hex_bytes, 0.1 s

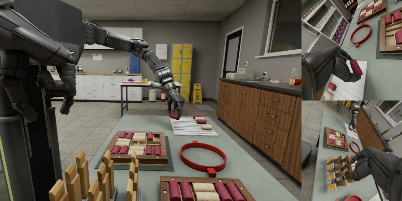R -139 59 203, 0 100 0, 64 0 77, 15, tips 12 20 104, 13 60 105, 5 36 62, -9 34 55, -18 32 50. L 118 213 698, 0 100 0, -65 0 76, 29, tips 13 -10 104, 13 -67 105, 5 -37 54, -8 -34 48, -18 -33 44. Base. Camera 301, 0 21 98, 100 -2 0

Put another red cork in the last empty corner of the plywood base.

7FF7FC801800800800CEF8008008008008008008008008008008008008008008008F17858047FA7F8959D468008008008008008008007F37F78017F47F77FD7F37F5800800800
